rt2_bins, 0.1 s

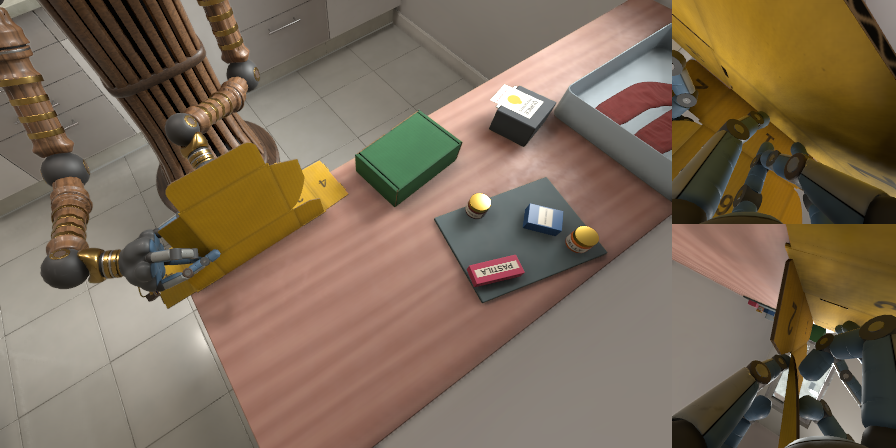R 785 -109 874, 36 90 -26, -83 43 35, 14, tips 0 1 178, 35 0 133, 0 34 132, -35 0 132. L 706 -19 797, 88 2 -48, -48 0 -88, 0, tips 0 -27 161, 36 -5 189, -1 -36 190, -33 -4 190. Base. Camera 1218 6 1575, -42 19 -89, 54 84 -8

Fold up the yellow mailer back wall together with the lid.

0 125 129 127 122 116 130 238 128 128 128 128 128 128 128 128 128 128 128 128 128 128 128 128 128 128 255 128 128 128 126 128 129 128 128 128 129 128 128 128 128 128
